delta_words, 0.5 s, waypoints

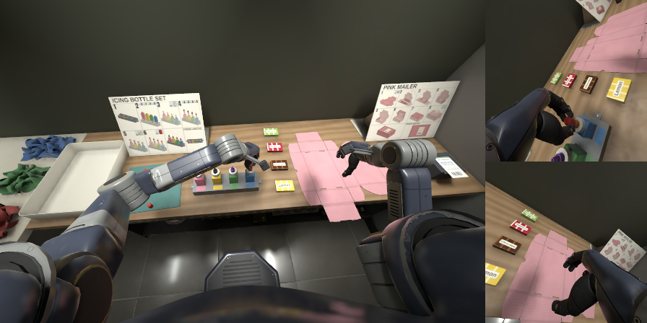R 369 494 333, 0 100 0, 18 0 98, 68, tips 15 5 124, 24 88 125, 7 88 125, -10 41 66, -22 39 59. L 33 553 372, 0 100 0, -51 0 -86, 10, tips 16 -32 124, 24 -57 125, 6 -57 125, -10 -43 56, -22 -42 51. Base. Camera 710, 0 82 57, 100 0 0

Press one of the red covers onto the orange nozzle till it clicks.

R right 0 tipaway 0 close 1t501500499i500500500m500500500r500500500l500500500 L down 5 close 10t502481493i498510496m500508496r500500500l500500500 B500500500
